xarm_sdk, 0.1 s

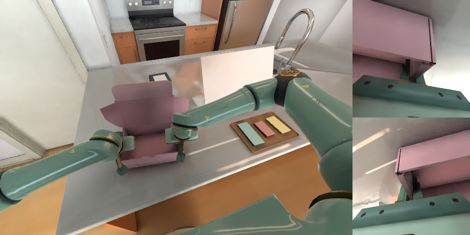R 428 -139 29, 35 -5 -94, 15 99 0, 9. L 481 81 31, 55 -8 -83, 14 99 0, 9. Base. Camera 124 -24 522, 65 -22 -73, -32 -95 0
right.set_servo_cartesian([427.8, -138.7, 29.1, 179.9, 20.7, 171.3])
right.set_gripper_position(69)
left.set_servo_cartesian([480.6, 81.0, 31.4, 179.8, 33.6, 171.7])
left.set_gripper_position(72)
base.move(0.0, 0.0, 0.0)

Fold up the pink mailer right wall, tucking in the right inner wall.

right.set_servo_cartesian([434.1, -138.8, 25.2, 180.1, 27.3, 171.4])
right.set_gripper_position(57)
left.set_servo_cartesian([481.8, 80.6, 26.8, 179.7, 34.7, 172.0])
left.set_gripper_position(50)
base.move(-0.1, -0.1, 0.0)
